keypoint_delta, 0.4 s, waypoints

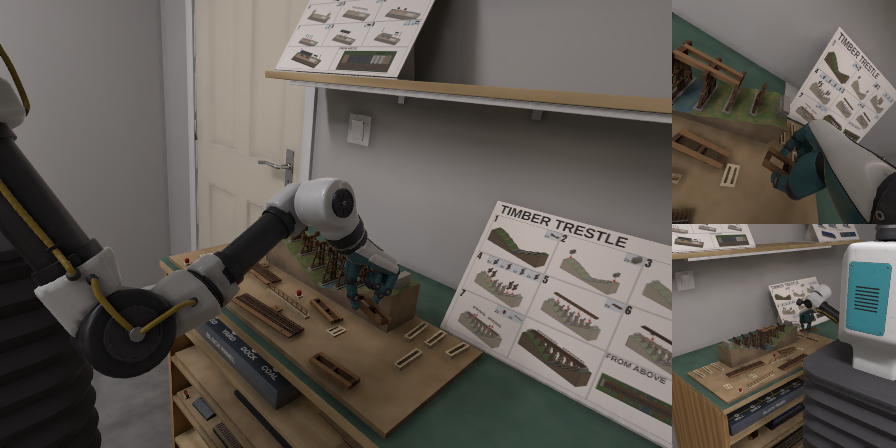R 89 359 641, 1 100 0, 89 -1 46, 14, tips 15 27 124, 16 67 125, 7 45 62, -10 43 56, -22 42 51. Base. Camera 462, 3 32 95, 100 -9 0

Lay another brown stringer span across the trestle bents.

R516456582514499500487499493t501517495i502484496m500500500r500500500l500500500 B500500500
